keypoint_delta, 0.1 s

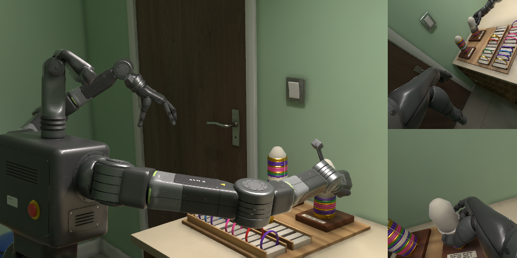R 393 554 1600, -23 53 81, 96 -2 28, 42, tips 15 9 124, 16 86 126, 7 45 63, -10 42 56, -22 42 51. L -145 397 1867, 0 100 0, -99 0 -11, 96, tips 15 12 123, 21 -106 124, 4 -106 125, -13 -107 122, -28 -104 102. Base. Camera 691, -1 22 98, 100 3 0

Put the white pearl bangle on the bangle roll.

R500519500515499504488500496t500503500i500497500m500500500r500500500l501500500 L500500500 B500500500
